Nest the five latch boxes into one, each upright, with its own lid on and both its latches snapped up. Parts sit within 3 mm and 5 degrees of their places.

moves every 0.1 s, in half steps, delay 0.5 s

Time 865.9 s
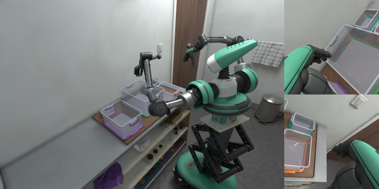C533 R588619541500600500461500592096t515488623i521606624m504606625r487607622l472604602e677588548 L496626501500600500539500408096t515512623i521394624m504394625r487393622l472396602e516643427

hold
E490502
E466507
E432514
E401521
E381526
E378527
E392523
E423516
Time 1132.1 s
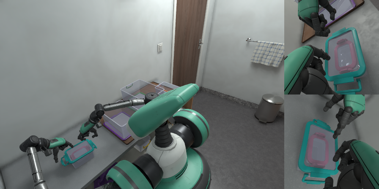C533 R406687413499600502406500467022t516521606i517573608m506543574r490540566l479539559e509643447 L376687389499600502449501414068t516510624i515398625m506457574r490460566l479461559e408668307

Rt500499502i499501503
Rt501494510i498509511
Rt501483517i498521517
Rt501473515i499528512
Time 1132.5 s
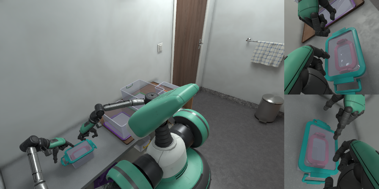C533 R406687413499600502406500467022t516521606i517573608m506543574r490540566l479539559e509643447 L376687389499600502449501414072t515512623i516394624m506457574r490460566l479461559e408668307

Rt500473507i501522504
Rt498484501i501512499
Rt498493499
Rt498497499
hold
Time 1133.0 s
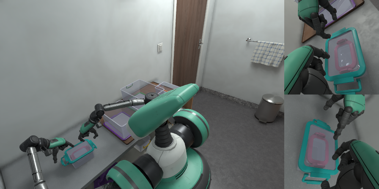C533 R406687413499600502406500467048t518505622i514594624m506543574r490540566l479539559e509643447 L376687389499600502449501414072t515512623i516394624m506457574r490460566l479461559e408668307

hold
hold
hold
hold
hold
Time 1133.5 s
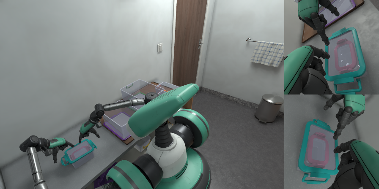C533 R406687413499600502406500467071t515489623i515606623m506543574r490540566l479539559e509643447 L376687389499600502449501414072t515512623i516394624m506457574r490460566l479461559e408668307

hold
R501498501499504501500t500509502i500490502 L500498500501496499500t500491502i499509502
R501496501496510501500t500511503i500489503 L499496499501490496500
R503496503494516503500t500507501i500493501 L497494497500484494500t500487503i500512503m500500498r500500498l500499498e500494486
R504494501491522503500t500505501i500496501 L496494496500478492500t500498500i500501500m500500501r500499500l500499500
R506492506489530503500t500508501i500493501m500500498r500501498l500500498 L494492494500470489500t500495501i500505501m500500499r500500499
R506492506487534504500t500501500i500499500m499500500r499500500l500500501 L494492494500466486500t500502499i500498499m500500501r500500501l500500501
R506492506486536506500t500498499i500502499m500500501r500500501l500500501 L493492493502464484500t500499500i500502500
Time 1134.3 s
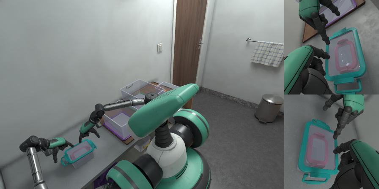C533 R406687413499600501405499470062t515494624i515598625m506543574r490540566l479539559e509643448 L376686389500600503452503412062t515506624i515401625m506457574r490460566l479461559e408668307

R506494506484536504500t500496499m500500501l500500501 L493494493502464484500t500494501i500506501m500500498r500500498l500500498
R506496506484536504500 L493496493500462486500t500502499i500498499m500500501r500500501l500501500
R507498507486536503500 L493498493500464486500i500497499m500500501r500500501
R507500507486536503500 L494498491502464484500
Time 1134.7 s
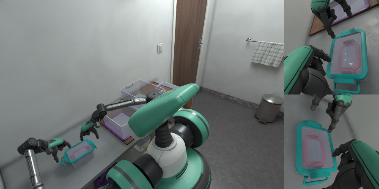C533 R407686414496600494401495490051t515501625i515592627m506543573r490540565l479539559e512642450 L375685388507600504471506404054t515501625i515406626m506457573r490460565l479460559e409667302

R507500504487536504500e508496506 L494498491502464484500l501500501
R507502504487536504500e507496504 L493500493500464486500
R506502506486536506500 L493502493500464486500
R506504506484536504500 L494506491500464486500
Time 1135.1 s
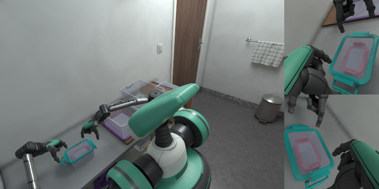C533 R408685415490598485402493517058t515497624i515596625m506543574r490540566l479539560e515642452 L374684387517598508498508400055t515501625i515406626m506457574r490460566l478461559e410668297

R507508504486534503500 L494510491500464486500
R507510504486534503500 L493512493500464486500
R507512504487536504500 L494514491502464484500
R506512506487532504500 L496514493502468487500
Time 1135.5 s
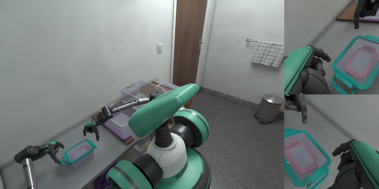C533 R408685416482596478410493543058t515497624i515596625m506543574r490540566l479539560e517642454 L373684386525596514526507404058t515503624i515404625m506457574r490460566l479461560e411668291

R506510503489526503500e499504499 L497512494502474490500
R503508503493520501500 L499508496500480492500
R501504501496512501500 L499506496500486494500
R503502500
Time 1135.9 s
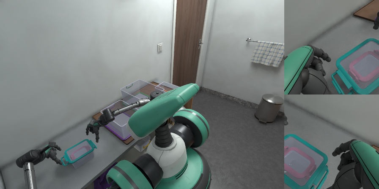C533 R410687417473593474424497565058t515497624i515596625m506543574r490540566l479539560e518645454 L372687384530593522551504414058t515503624i515404625m506457574r490460566l479461560e413667285

R503500500500502500500
R500500500
hold
hold
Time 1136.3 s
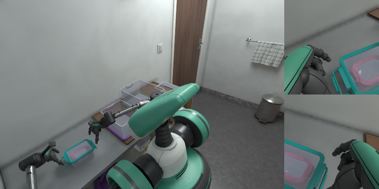C533 R410689417468591473435500576058t515497624i515596625m506543574r490540566l479539560e517646454 L371689384532591527564500423058t515503624i515404625m506457574r490460566l479461560e415666282

hold
R504510499 L503506503
R506522497500498500500 L503516503
R511536500 L500528500499498499500
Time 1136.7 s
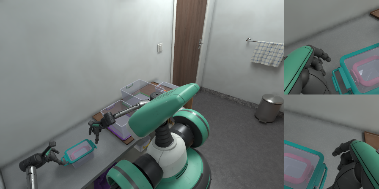C533 R410689417467591473436500577058t515497624i515596625m506543574r490540566l479539560e517646454 L371689384532591528564500424058t515503624i515404625m506457574r490460566l479461560e415666281

R514544506 L496534496
R513548507 L493534493
R504546504e504516501 L492530491
R494538494 L496516496e500494494
R485528487 L503504503e499494499
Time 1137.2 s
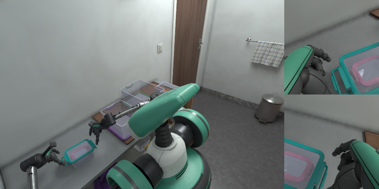C533 R411692417468591473435500576058t515497624i515596625m506543574r490540566l479539560e518649454 L371691384532591527564500424058t515503624i515404625m506457574r490460566l479461560e415667281

R483510486 L511498509
R489492489 L515498513
R493486493 L513500510
R494488494 L510500507
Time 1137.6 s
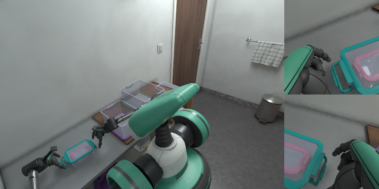C533 R413702418468591473435500576058t515497624i515596625m506543574r490540566l479539560e519653454 L370698383533590527565500424058t515503624i515404625m506457574r490460566l479461560e416667280

R497492497
hold
R500498500
hold
